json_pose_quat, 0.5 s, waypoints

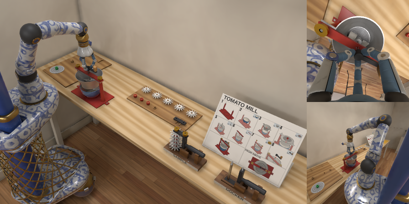R 319 -222 1010, -1 -1 -100, -27 -96 1, 17, tips 0 -15 146, 16 9 146, -14 8 146. Base. Camera -927 -1212 1987, 71 32 -63, 40 -91 0
{"arm": {"position": [0.319, -0.222, 1.010], "rotation": [0.005, 0.991, -0.134, -0.003], "gripper": 0.017, "thumb": [0.000, -0.015, 0.146], "index": [0.016, 0.009, 0.146], "middle": [-0.014, 0.008, 0.146]}, "base": [0.000, 0.000, 0.000]}

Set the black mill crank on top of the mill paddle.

{"arm": {"position": [0.319, -0.222, 1.006], "gripper": 0.024, "thumb": [0.000, -0.020, 0.145], "index": [0.019, 0.011, 0.145], "middle": [-0.018, 0.010, 0.146]}}
